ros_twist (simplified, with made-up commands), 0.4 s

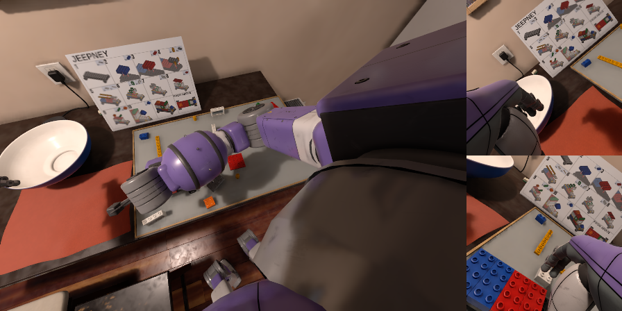R 404 11 89, 1 2 -100, 96 -30 1, 77, tips 15 0 124, 23 92 125, 6 92 125, -10 40 65. L 515 309 222, 0 0 -100, -87 50 0, 96, tips 15 12 123, 21 -106 124, 4 -106 125, -13 -107 122. Base. Head -41 61. Camera 122 -43 580, 37 -32 -87, -66 -75 0

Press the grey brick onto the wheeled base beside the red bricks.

right_twist: {linear: {x: 0.000, y: 0.000, z: 0.005}, angular: {x: 0.00, y: 0.00, z: 0.00}}
right_gripper: {position: 0.077}
right_thumb: {thumb_x: 0.000, thumb_y: 0.003, thumb_z: 0.000}
right_index: {index_x: 0.000, index_y: 0.000, index_z: 0.000}
right_middle: {middle_x: 0.000, middle_y: 0.000, middle_z: 0.000}
right_ring: {ring_x: 0.000, ring_y: 0.000, ring_z: 0.000}
left_twist: {linear: {x: 0.000, y: 0.000, z: 0.000}, angular: {x: 0.00, y: 0.00, z: 0.00}}
left_gripper: {position: 0.096}
left_thumb: {thumb_x: 0.000, thumb_y: 0.000, thumb_z: 0.000}
left_index: {index_x: 0.000, index_y: 0.000, index_z: 0.000}
left_middle: {middle_x: 0.000, middle_y: 0.000, middle_z: 0.000}
left_ring: {ring_x: 0.000, ring_y: 0.000, ring_z: 0.000}
cmd_vel: {linear: {x: 0.000, y: 0.000}, angular: {z: 0.000}}
head: {pan: 0.00, tilt: 0.00}
